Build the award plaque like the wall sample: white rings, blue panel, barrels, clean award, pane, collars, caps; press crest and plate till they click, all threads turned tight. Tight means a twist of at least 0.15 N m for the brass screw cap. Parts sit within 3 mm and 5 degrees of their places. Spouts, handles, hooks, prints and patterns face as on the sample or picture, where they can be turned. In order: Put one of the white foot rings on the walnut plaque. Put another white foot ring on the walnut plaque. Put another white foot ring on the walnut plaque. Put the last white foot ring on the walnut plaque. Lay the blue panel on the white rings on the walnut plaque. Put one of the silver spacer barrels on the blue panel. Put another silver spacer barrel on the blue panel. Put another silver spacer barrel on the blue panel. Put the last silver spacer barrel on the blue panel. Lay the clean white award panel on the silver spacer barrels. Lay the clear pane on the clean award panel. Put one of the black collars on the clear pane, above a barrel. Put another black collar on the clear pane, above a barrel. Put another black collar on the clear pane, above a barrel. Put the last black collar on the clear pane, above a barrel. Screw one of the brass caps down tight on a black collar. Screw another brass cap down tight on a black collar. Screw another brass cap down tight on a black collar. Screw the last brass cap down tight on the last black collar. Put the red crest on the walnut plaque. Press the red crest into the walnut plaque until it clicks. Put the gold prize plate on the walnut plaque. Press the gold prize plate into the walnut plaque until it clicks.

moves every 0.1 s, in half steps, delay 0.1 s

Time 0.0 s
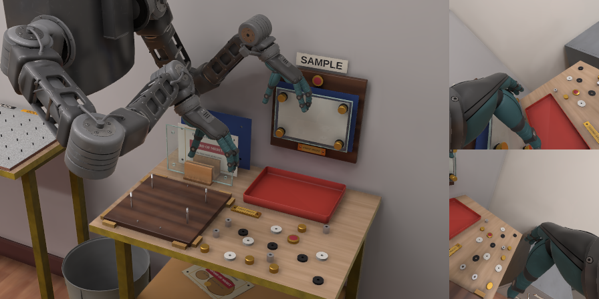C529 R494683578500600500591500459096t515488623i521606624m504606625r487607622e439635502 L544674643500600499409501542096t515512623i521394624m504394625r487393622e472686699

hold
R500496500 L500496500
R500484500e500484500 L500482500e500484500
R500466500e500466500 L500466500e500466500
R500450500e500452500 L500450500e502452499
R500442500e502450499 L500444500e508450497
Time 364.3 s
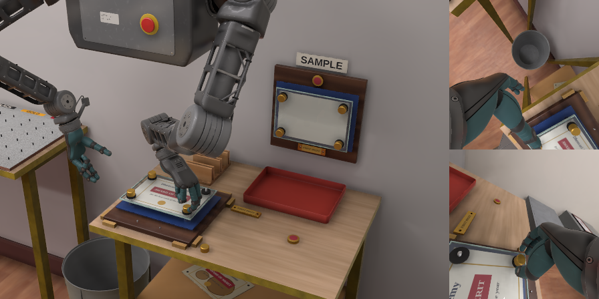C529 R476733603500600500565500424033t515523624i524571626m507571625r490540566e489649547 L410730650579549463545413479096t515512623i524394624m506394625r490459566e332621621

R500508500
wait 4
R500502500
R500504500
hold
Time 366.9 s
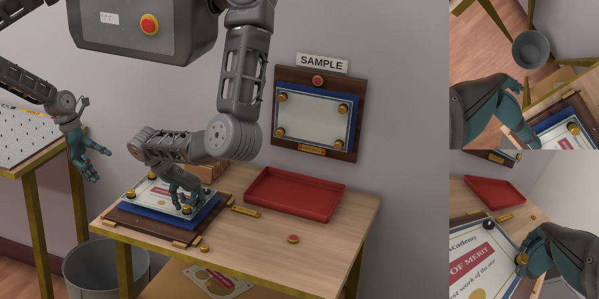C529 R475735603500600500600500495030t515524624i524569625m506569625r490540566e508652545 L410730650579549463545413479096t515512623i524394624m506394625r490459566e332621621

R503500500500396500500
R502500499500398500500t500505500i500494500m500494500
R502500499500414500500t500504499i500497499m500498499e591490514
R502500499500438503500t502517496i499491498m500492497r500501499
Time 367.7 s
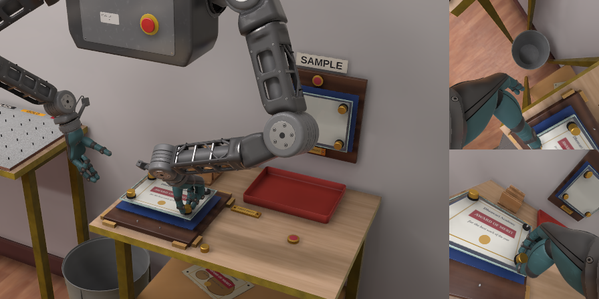C529 R476735603500600500557500582020t515528624i524563626m506562625r490540566e538650547 L410730650579549463544413479096t515512623i524394624m506394625r490459566e332621621

R500500500500502500500t503530488i498487495m499488494
R500498500500504500500t503526490i499489496m499488495r500500497
R501498502500514500500t503526489i499488496m500486494r500500497
R501498502500524500500t503529488i498487496m500485494r500500497
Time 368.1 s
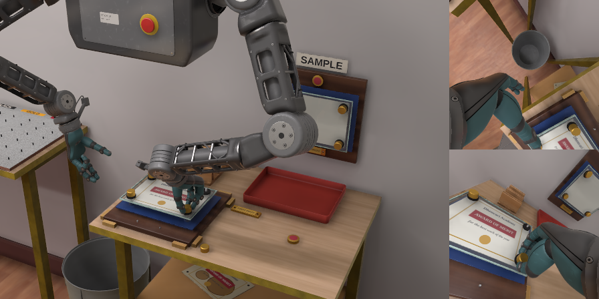C529 R475736603500600500557500582016t515531624i523561624m506563624r490540563e537650547 L410730650579549463545413479096t515512623i524394624m506394625r490459566e332621621

R500498500500530500500i498488496r500500497
R500498500500530500500r500501497
R502500499498530501500t506532485i498487495m499483492
R502500499498530501500t508536482i497485494m499481490r500501498
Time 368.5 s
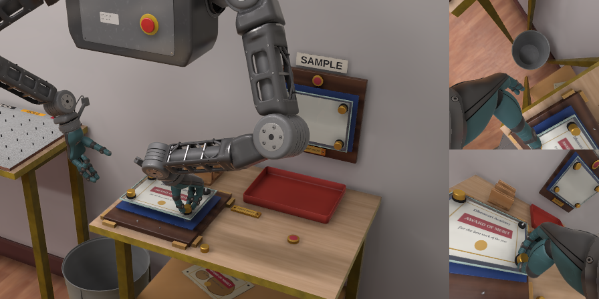C529 R475735603500600500571500570015t512531623i524560624m507563625r490540559e531651546 L410730651579549463545413479096t515512623i524394624m506394625r490459566e332621621

Rt510538481m498479490r500501498
R502498499500508500500
Rm498479489r500501499
R503498498
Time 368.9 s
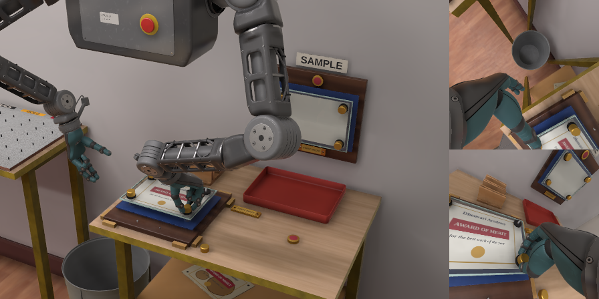C529 R475736603500600500580500560014t510532623i523560624m503562625r490542556e527651545 L410730651579549463545413479096t515512623i524394624m506394625r490459566e332621621

Rt511537481i497483493m502482490r500501500
hold
hold
R496498505498510501500
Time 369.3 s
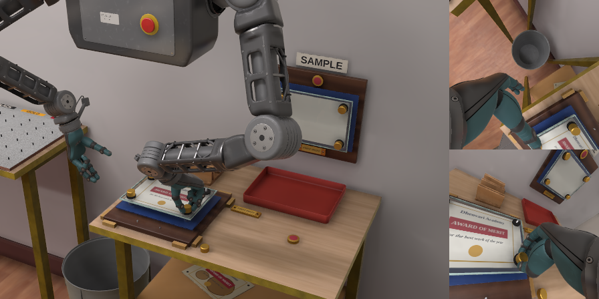C529 R476736602500600500580500560014t514532623i524561625m507562625r490543556e528651545 L410730650579549463545413479096t515512623i524394624m506394625r490459566e332621621

R496498505498518501500
R496498505501522502500e482504503
R497498502501522502500
R498498504501522502500
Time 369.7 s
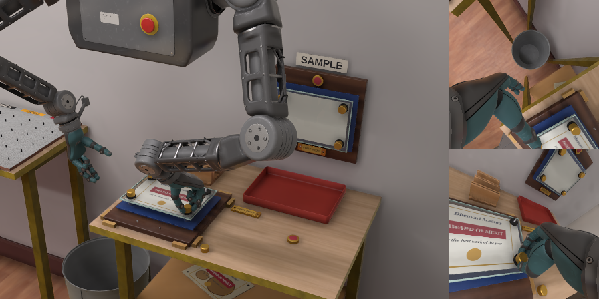C529 R476736603500600500585500552014t512532623i524561625m507562625r490543556e525652545 L410730650579549463545413479096t515512623i524394624m506394625r490459566e332621621

R498498504498524501500t512537481m497481489
R497498502500524503500
R498496501500522500500
R500496503500514500500t514536481i497481492m504487494
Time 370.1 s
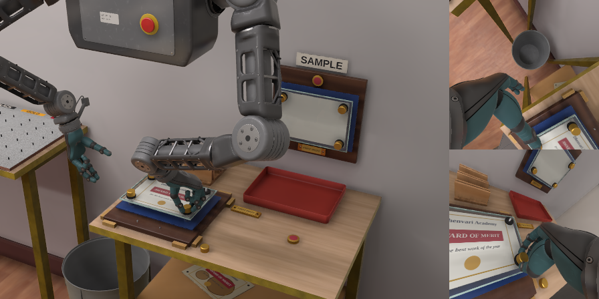C529 R475736603500600500592500538011t511533623i524561625m502558622r490543556e520652545 L410730650579549463545413479096t515512623i524394624m506394625r490459566e332621621

Ri496478491m504492497
R500496507501502502500
Rt510534483i495476490
Rt510532484i495477490
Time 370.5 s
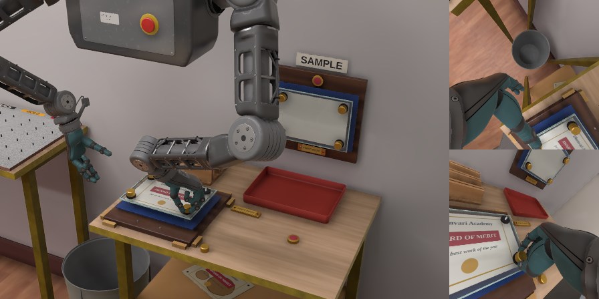C529 R476736602500600499595500533011t514535623i525564625m505557622r490543556e519652545 L410730650579549463545413479096t515512623i524394624m506394625r490459566e332621621

hold
Rt510530485m501492496
Rt508523491i496483494m501495498
R499496508t503508498i499494498m500498499 L500500503
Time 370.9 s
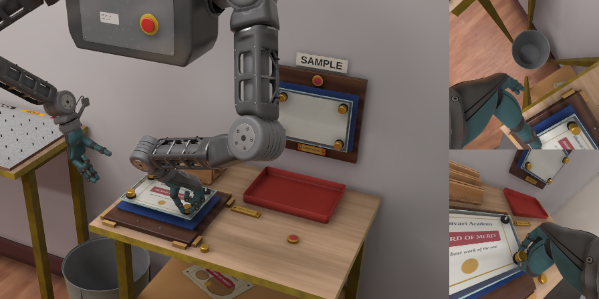C529 R476736602500600499595500532011t514534623i525564625m505557623r490543556e519652544 L410730650579549463545413479096t515512623i524394624m506394625r490459566e332621621

R499496506t500499500i501500500m499501500
R499498506t500498500i501503500m499503500
R499498508500498500500t501496500i501505500m500504500
R499498508500484500500t502492500i499507500m501509501r500498504
R501500504500468500500t502492501i498502500m502511502r500497506
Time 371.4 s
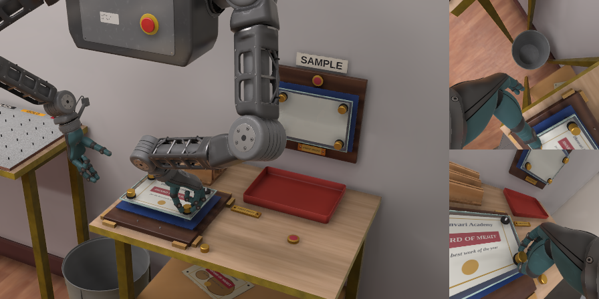C529 R476735603500600500595500533019t513530623i526567625m504560623r490543556e519652544 L410730650579549463545413479096t515512623i524394624m506394625r490459566e332621621

R502500499500446500500t501495501m502510502r500498507
R502500499500428500500t500499501m501503501r500499506e577494509
R502500499501420502500t500501500m500499500r500500504
R503500500501422502500t500507500i500494500m500494500
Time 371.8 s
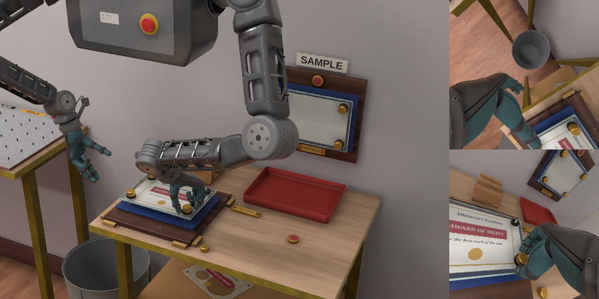C529 R475735603500600500579500562033t515523624i524569625m506572625r490540564e528651545 L410730650579549463545413479096t515512623i524394624m506394625r490459566e332621621

R499500498498434501500t500511500i500489500m500488500
R500500500500452500500t501511498i499495499m500496499r500500499
R500500500500474500500t503524491i498490496m500490495r500500497
R500500500t504537482i497483493m499485492
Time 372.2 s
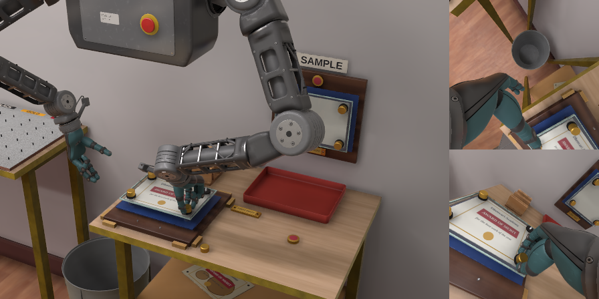C529 R476735603500600500543500590018t515530625i524562626m506563626r490540566e542649548 L410730650579549463544413479096t515512623i524394624m506394625r490459566e332621621

Rt504538481i497480492m499483492r500500497
Rt503538481i497480492m499481492r500500497
R501498502500504500500m500482491
R501498502500506500500t504538480r500500497
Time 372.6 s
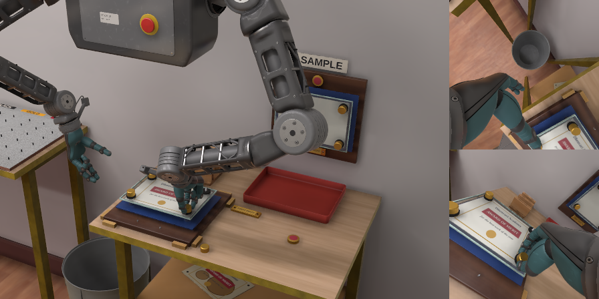C529 R475736603500600500539500592014t516533624i524561625m505563624r490540561e543649548 L410730650579549463545413479096t515512623i524394624m506394625r490459566e332621621

R501498502498514501500
R501498502498522501500r500501497e484506499
R501498502500530500500
R501498502500530500500
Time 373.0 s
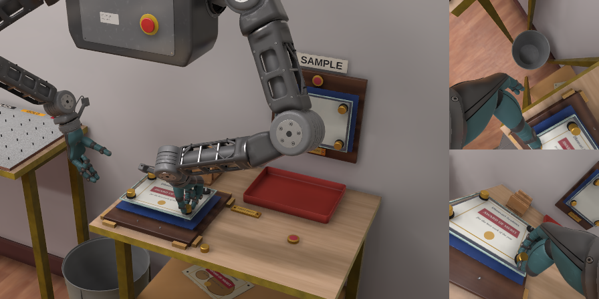C529 R475736603500600499547501588014t515533624i524561625m505563625r490540558e540649548 L410730650579549463545413479096t515512623i524394624m506394625r490459566e332621621

R503498500500530500500t505538480r500501499
R503498500500528500500
R503498500500520500500t508537481i497483493m500481491r500501499
hold
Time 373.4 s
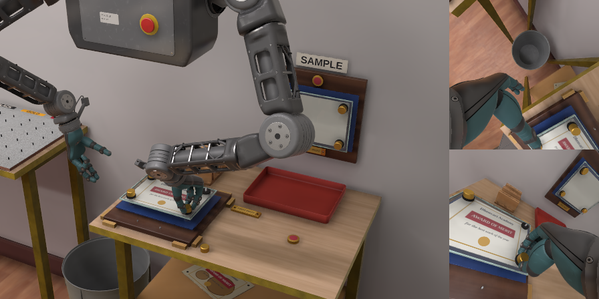C529 R475736603500600500564500577013t511533623i524560624m505564625r490542556e535651546 L410730651579549463545413479096t515512623i524394624m506394625r490459566e332621621

Rt510535482i496485494r500501499
hold
Rt510534483i496486494m499482491
Rt510534484
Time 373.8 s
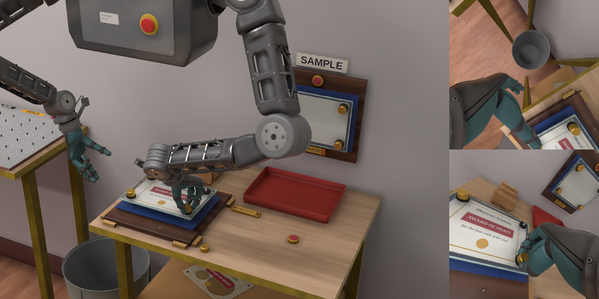C529 R475736603500600500567500575014t511533623i524560625m506564625r490543555e533651546 L410730650579549463545413479096t515512623i524394624m506394625r490459566e332621621

Rt511534484
Rt511534483
R504498499497508500500
R503498500497516500500
R503498500500522500500
R502498499500522500500t512535483i497485494
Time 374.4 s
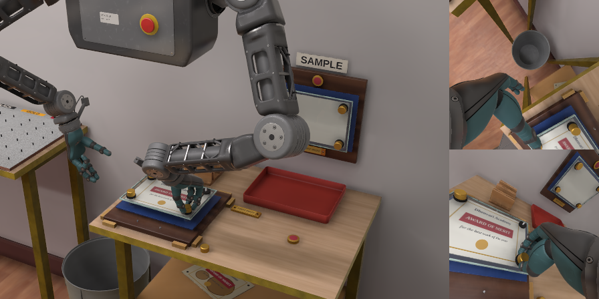C529 R475736603500600500570500572013t510533623i524560624m504564625r490543555e532651546 L410730650579549463545413479096t515512623i524394624m506394625r490459566e332621621

R502498499498524501500
R503498500497524500500
R503496498497524500500t515535483m501481491
R503496498498524501500
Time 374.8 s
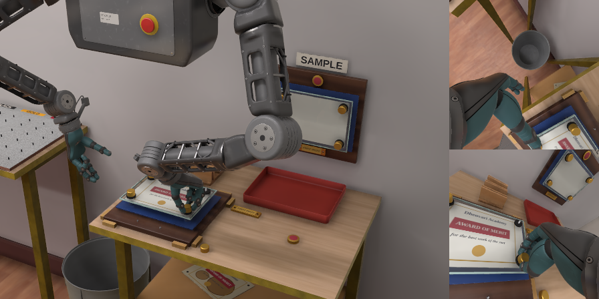C529 R475736604500600500580500560013t509534623i524559624m505565625r490543555e527652545 L410730651579549463545413479096t515512623i524394624m506394625r490459566e332621621

R503496498498518501500
Rt515533484
hold
Rt516532485i496487495
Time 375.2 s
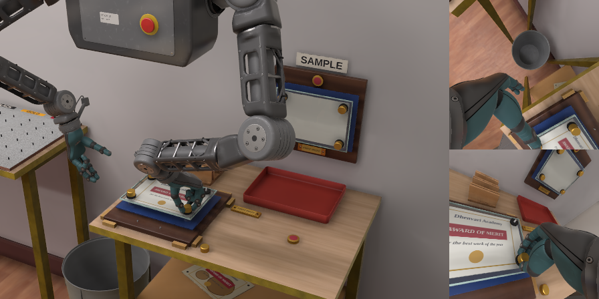C529 R475736603500600500586500551013t510534623i525559624m507565625r490543555e524652545 L410730651579549463545413479096t515512623i524394624m506394625r490459566e332621621

Rt517532485
Rt517531485m498481491
R502498499
Re504502505
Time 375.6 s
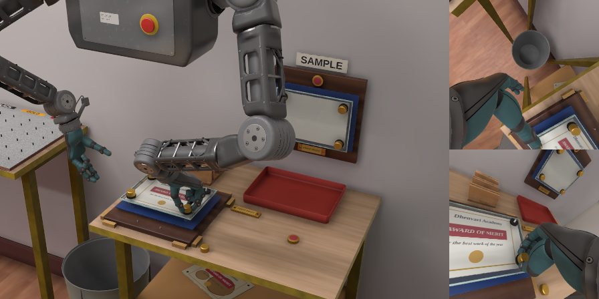C529 R475736603500600500586500551014t512533623i525559625m507565626r490543555e524652545 L410730651579549463545413479096t515512623i524394624m506394625r490459566e332621621

Rt516531485
Rt506531485i497485493m499478489
R494498492498502501500t496503500i499494498m500493497
R491498492t494486506i501501501m501507503
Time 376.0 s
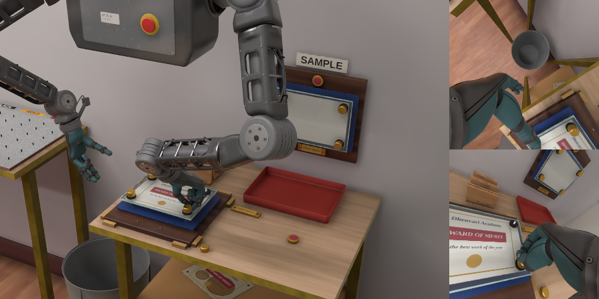C529 R476736604500600500586500551000t528551617i522557624m505558623r490543555e525652545 L411730651579549463544413479096t515512623i524394624m506394625r490459566e332621621

Rt494483505i501503500m501509502
Rt494483505i501505500m500509501
Rt493481503i501509500m500510500r500499503
Rt490483502i500509501m501506500r500498506
